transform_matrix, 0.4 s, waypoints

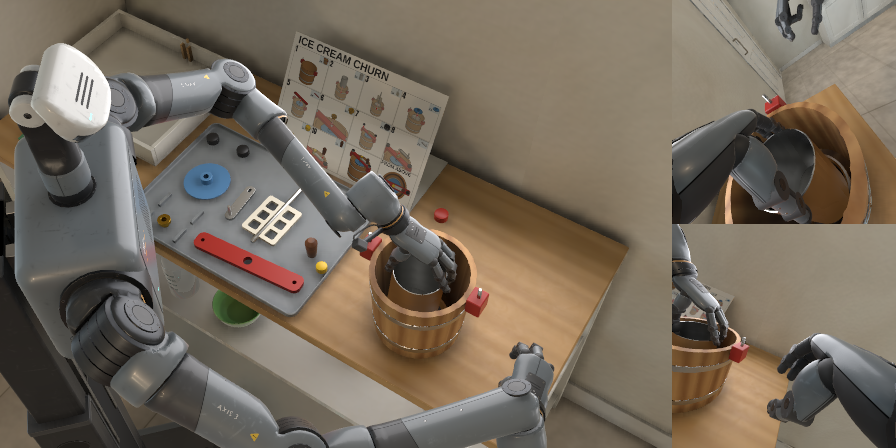R 694 -236 242, 5 49 -87, 68 62 38, 39, tips 17 19 124, 26 75 125, 6 75 124, -13 40 67. L 608 37 187, 0 1 -100, -84 54 0, 96, tips 16 12 122, 29 -109 122, 6 -107 125, -17 -101 122. Base. Camera 260 -834 1572, 13 59 -79, 97 -23 -2
right matrix: -0.728 0.684 0.046 0.694 0.614 0.621 0.487 -0.236 0.305 0.382 -0.872 0.242; gripper: 0.039; thumb: 0.017 0.019 0.124; index: 0.026 0.075 0.125; middle: 0.006 0.075 0.124; ring: -0.013 0.040 0.067
left matrix: -0.541 -0.841 0.002 0.608 -0.841 0.541 0.008 0.037 -0.008 0.003 -1.000 0.187; gripper: 0.096; thumb: 0.016 0.012 0.122; index: 0.029 -0.109 0.122; middle: 0.006 -0.107 0.125; ring: -0.017 -0.101 0.122
base: 0.000 0.000 0.000

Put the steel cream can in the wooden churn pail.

right matrix: -0.728 0.684 0.046 0.694 0.614 0.621 0.487 -0.236 0.305 0.382 -0.872 0.243
left matrix: -0.541 -0.841 0.004 0.606 -0.841 0.541 0.009 0.037 -0.010 0.001 -1.000 0.182; gripper: 0.089; thumb: 0.013 -0.006 0.124; index: 0.029 -0.086 0.128; middle: 0.006 -0.083 0.126; ring: -0.017 -0.095 0.123
